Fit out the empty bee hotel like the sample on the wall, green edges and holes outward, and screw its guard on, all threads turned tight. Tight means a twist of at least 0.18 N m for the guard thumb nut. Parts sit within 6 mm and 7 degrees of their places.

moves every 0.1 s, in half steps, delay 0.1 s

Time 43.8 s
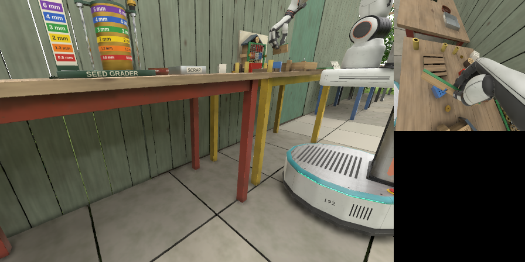C520 R655458584513599497401513507002t521555676i533577678m509578677r485561579l469560572e711369492

R578500567501536491500
R576500566500536490500
R576502569500536490500
R575502568499534492500
R573504564500534493500
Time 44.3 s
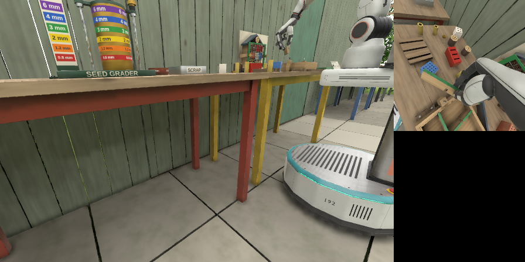C520 R676459602518598490410521539002t521555676i533577678m509578677r485561579l469560572e712370499

R573506564500534493500
R571510562497532493500
R568514560497530493500
R569518558497532493500
R562526554497530493500
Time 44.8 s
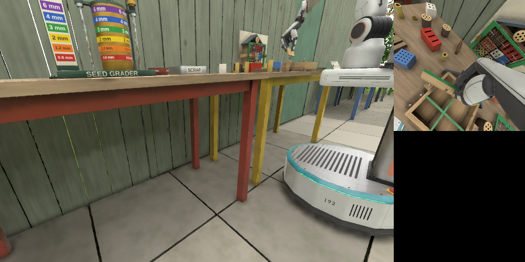C520 R696461619519596480428527564002t521555676i533577678m509578677r485561579l469560572e715374511

R556534549499526494500
R541542536501518496500
R527544521500510497500
R509528509501504498500
hold
